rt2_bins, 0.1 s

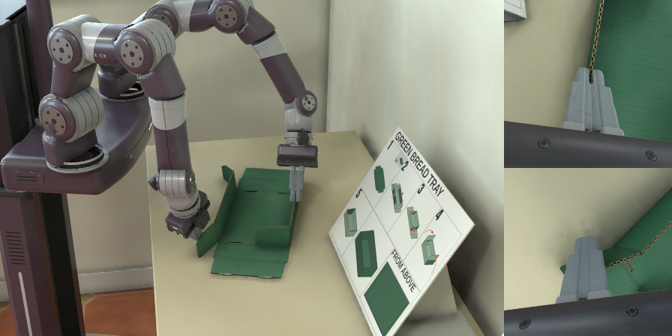R 302 -166 47, 4 50 -87, 41 78 47, 0. L 510 9 57, 0 -52 -85, -100 1 -1, 2. Base. Camera 635 -1638 980, -12 88 -46, 99 13 -1

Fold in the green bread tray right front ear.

0 140 125 127 127 124 136 255 128 128 128 128 128 128 255 128 128 128
